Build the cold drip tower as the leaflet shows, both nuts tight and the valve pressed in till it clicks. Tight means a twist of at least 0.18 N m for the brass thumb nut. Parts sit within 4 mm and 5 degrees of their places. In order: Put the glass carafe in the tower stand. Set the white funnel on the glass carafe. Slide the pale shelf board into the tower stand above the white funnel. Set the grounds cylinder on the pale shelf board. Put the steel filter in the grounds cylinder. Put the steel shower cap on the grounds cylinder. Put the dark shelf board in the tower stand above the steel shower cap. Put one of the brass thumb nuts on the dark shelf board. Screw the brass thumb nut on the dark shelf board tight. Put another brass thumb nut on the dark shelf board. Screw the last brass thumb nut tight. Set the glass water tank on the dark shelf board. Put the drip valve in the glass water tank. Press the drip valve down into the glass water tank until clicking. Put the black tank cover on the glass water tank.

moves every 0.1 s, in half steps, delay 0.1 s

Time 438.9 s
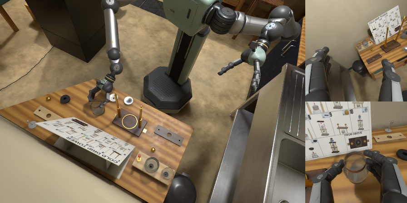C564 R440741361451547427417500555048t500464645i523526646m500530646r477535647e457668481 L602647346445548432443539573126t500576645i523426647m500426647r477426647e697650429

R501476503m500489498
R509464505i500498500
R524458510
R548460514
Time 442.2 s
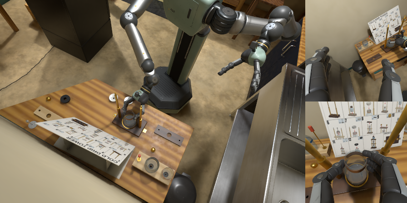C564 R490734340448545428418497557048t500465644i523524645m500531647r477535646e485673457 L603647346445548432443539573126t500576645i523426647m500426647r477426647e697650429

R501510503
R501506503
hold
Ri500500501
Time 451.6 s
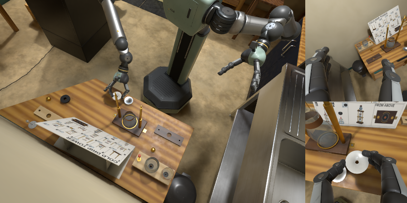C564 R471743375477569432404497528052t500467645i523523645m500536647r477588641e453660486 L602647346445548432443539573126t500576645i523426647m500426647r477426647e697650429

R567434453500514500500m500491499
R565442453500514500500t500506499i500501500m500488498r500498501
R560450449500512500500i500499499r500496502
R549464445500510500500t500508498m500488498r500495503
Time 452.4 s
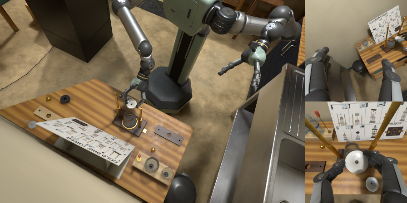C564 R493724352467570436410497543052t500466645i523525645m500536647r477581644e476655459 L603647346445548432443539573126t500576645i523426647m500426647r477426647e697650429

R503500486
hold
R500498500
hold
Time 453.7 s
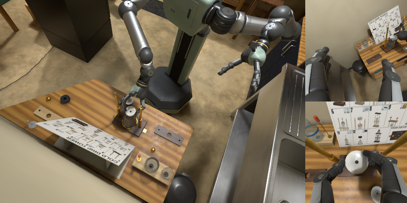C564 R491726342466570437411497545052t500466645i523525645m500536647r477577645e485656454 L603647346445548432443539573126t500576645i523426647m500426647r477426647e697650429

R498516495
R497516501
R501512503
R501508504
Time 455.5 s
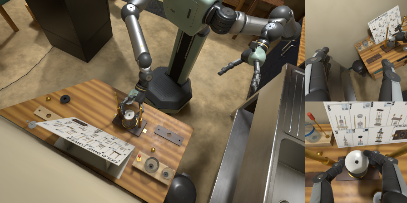C564 R490730339466570437411497545057t500464645i523527645m500538647r477578645e487659453 L602647346445548432443539573126t500576645i523426647m500426647r477426647e697650429

Rt500493500m500505500r500517490
Rt500497500m500501500r500515490
R502496505i500504500m500499500r500510492
R506494513m500498500r500507494
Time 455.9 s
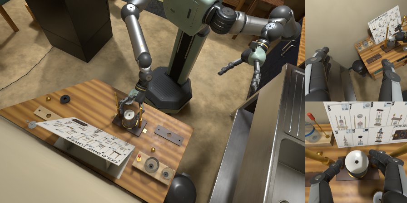C564 R490730340466570437411497545071t500456645i523541646m500545647r477595635e487659453 L602647346445548432443539573126t500576645i523426647m500426647r477426647e697650429

R510488525r500505496
R517482538
R519476549499500502500
R509464558497502501500
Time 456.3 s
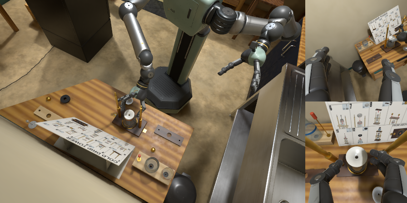C564 R493728344466569437411497545069t500456645i523542646m500543647r477603629e484657455 L602647346445548432443539573126t500576645i523426647m500426647r477426647e697650429

R495452564496504501500
R475440566495506502500e450480535
R459432564497506503500
R450426565497504501500
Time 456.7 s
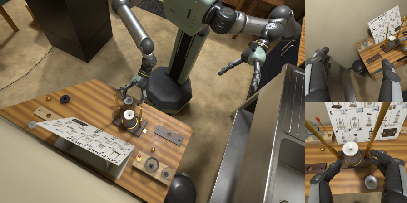C564 R492719357463567435412497548069t500456645i523542646m500543647r477603629e473653462 L603647346445548432443539573126t500576645i523426647m500426647r477426647e697650429

R446424564496504501500
R447426562495506502500
R446426559497506503500
R444424559497506501500e465444558
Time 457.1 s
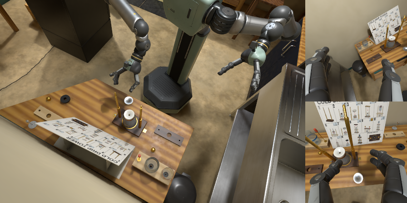C564 R481703370460564434414498551069t500456645i523542646m500543647r477603629e462645474 L602647347445548432444539573126t500576645i523426647m500426647r477426647e697650429

R444426559496506501500e472424562
R443426561495506502500e476422568
R446426559e478442571
R446428558497504501500e480456571
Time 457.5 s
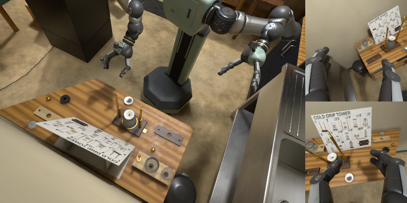C564 R468687383456561434416499554069t500456645i523542646m500543647r477603629e455631488 L602647346445548432443539573126t500576645i523426647m500426647r477426647e697650429

R448432554496506501500e486450571
R454440548496504501500e490458564
R462448542497502501500
R472460533497502501500
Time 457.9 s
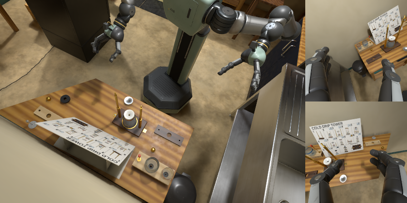C564 R457672394454559433418500557069t500456645i523542646m500543647r477603629e452621504 L602647346445548432443539573126t500576645i523426647m500426647r477426647e697650429

R477468524
R483480518499502502500
R492488512
hold
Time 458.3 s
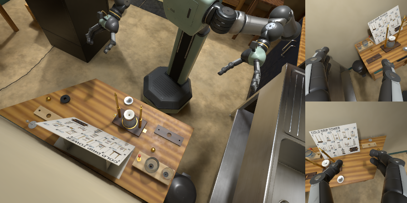C564 R452665399453558433418500558069t500456645i523542646m500543647r477603629e450619511 L602647346445548432443539573126t500576645i523426647m500426647r477426647e697650429

R499496504
hold
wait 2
Rt500497501i500503501m500502501r500498502
Rt500488503i500512503m500511502r500490508
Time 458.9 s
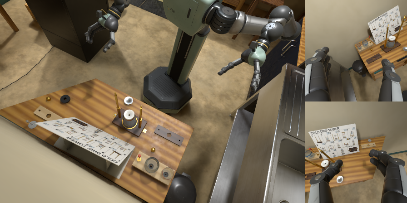C564 R452665400452557433418500558069t500456645i523542646m500543647r477603629e450619511 L602647346445548432443539573126t500576645i523426647m500426647r477426647e697650429

Rt500478502i500522502m500520502r500481513
Rt500474500i500524500m500521500r500479514
Rt500477497m500520497r500480510
Ri500512498m500513498r500487506
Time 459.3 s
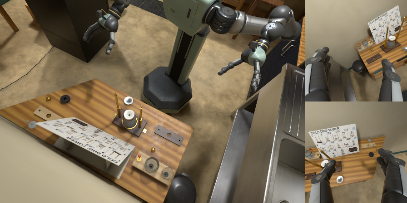C564 R452665400452557433418499558112t500434647i523566649m500564649r477584642e450619511 L602647346445548432443539573126t500576645i523426647m500426647r477426647e697650429

Rt500493498
Rt500497499
hold
B502499504
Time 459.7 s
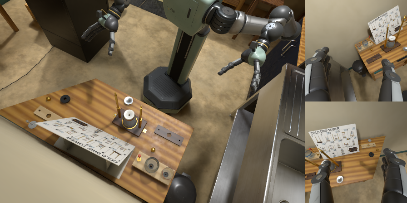C564 R452665400452557433418499558126t500424645i523574647m500574647r477574646e450619511 L602647346445548432443539573126t500576645i523426647m500426647r477426647e697650429

B508495514
B516491527
B524487539
B530484549
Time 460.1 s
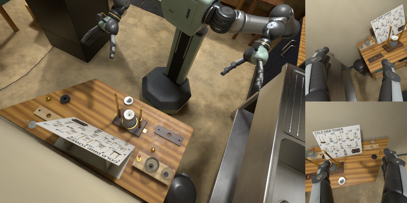C564 R453664391456557431415499553126t500424645i523575647m500574647r477574646e446619505 L607647347449548428439539569126t500576645i523426647m500426647r477426647e696650433

B536481559
B540480566
B543478573
B544478575
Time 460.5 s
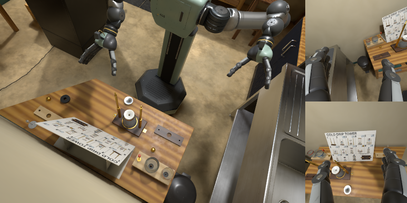C564 R456665367468557425408500539126t500424645i523575647m500574647r477574646e431619476 L615647347461548421429539559126t500576645i523426647m500426647r477426647e689650448

B545478575
B544478573
B542479570
B537481563
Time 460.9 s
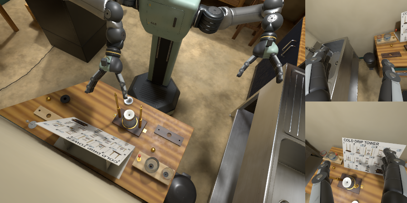C564 R471665331488558419401500515126t500424645i523575647m500574647r477574647e420619434 L629647352482548414417539539126t500576645i523426647m500426647r477426647e678650466

B533483555
B527486545
B520489534
B512493521
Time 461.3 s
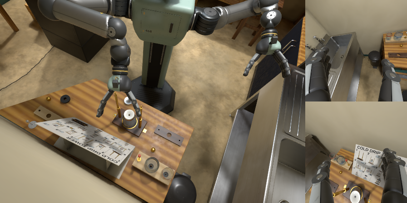C564 R484665310501558418400500499126t500424645i523574647m500574647r477574647e418619402 L638647356496548412412539526126t500576645i523426647m500426647r477426647e666650478

B505497509
hold
hold
hold
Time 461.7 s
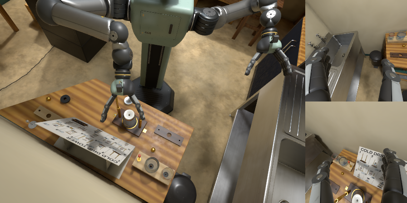C564 R487665308503557418400499496126t500424645i523574647m500574647r477574647e418619395 L639647357498548412411539523126t500576645i523426647m500426647r477426647e663650480

hold
hold
hold
hold
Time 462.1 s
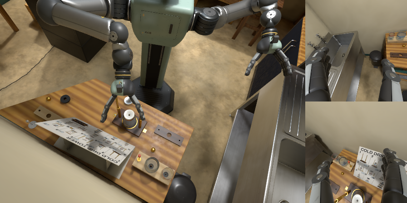C564 R487665307503558418400500496126t500424645i523574647m500574647r477574647e418619395 L639647357498548412411539523126t500576645i523426647m500426647r477426647e664650480

hold
R499502504 L499502504
R497516501e501516498 L497514501e501514496
R497532501e501532498 L497530501e501530496
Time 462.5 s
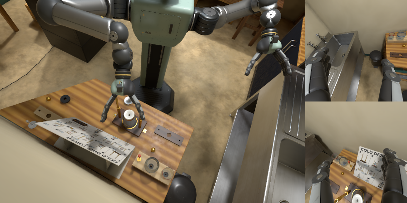C564 R487665308503557418400499496126t500424645i523574647m500574647r477574647e418619395 L639648357498548412411539523126t500576645i523426647m500426647r477426647e664650480

R497544501e501542498 L497542501e499540502
R499546504e501546498 L499546504e499542504
R499542504e500544500 L499544504e500542500
R497540503e500544500 L497540503e501542498
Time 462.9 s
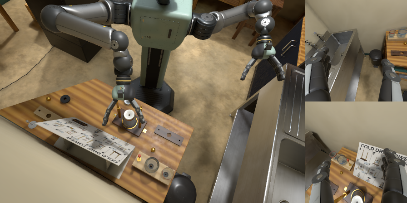C564 R487675308503557418400499496126t500424645i523574647m500574647r477574647e418628395 L639658357498548412411539523126t500576645i523426647m500426647r477426647e663658481

R497542503e500544500 L497540503e501542496
R499542502e501544498 L497540503e501542496
R499534502e501538498 L497534501e501538496
R499522504e502532501 L499524502e503530492
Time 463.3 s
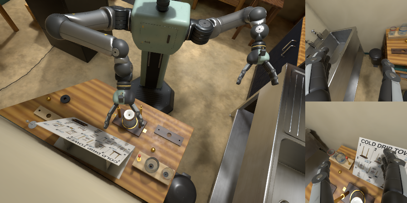C564 R487684307503557418400500496126t500424645i523574647m500574647r477574647e418637395 L639667357498548412411539523126t500576645i523426647m500426647r477426647e663667481

R497508503
hold
hold
hold
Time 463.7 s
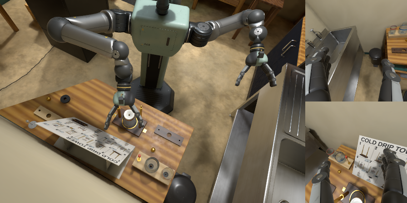C564 R487686308503557418400499496126t500424645i523574647m500574647r477574647e418641395 L639669357498548412411539523126t500576645i523426647m500426647r477426647e664671480

hold
R494498506501502496500t500503500i500497500m500498500r500497500
R486498510505504493500t500506500i500494500m500494500r500494500
R474498514506508489500t500509500i500491500m500491500r500491500
R464498517509512486500t500510500i500490499m500490499r500490500e479492524
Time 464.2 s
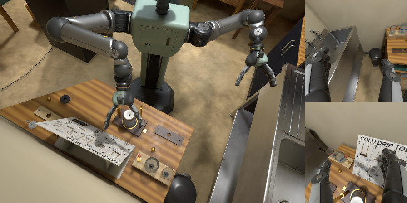C564 R486687308503559419400502498126t500427645i523571647m500571647r477571647e417641396 L639669357498548412411539523126t500576645i523426647m500426647r477426647e664671480

R454502524512514483500t500510500i500490499m500490499r500490500e473484535
R444504527514518479500t500508500i500490500m500490500r500490500e466496537
R437510529515522475500t500507500i500490500m500490500r500489500e460510537
R435516530517524474500t500506500i500489500m500489500r500489500e460508541 L497498503
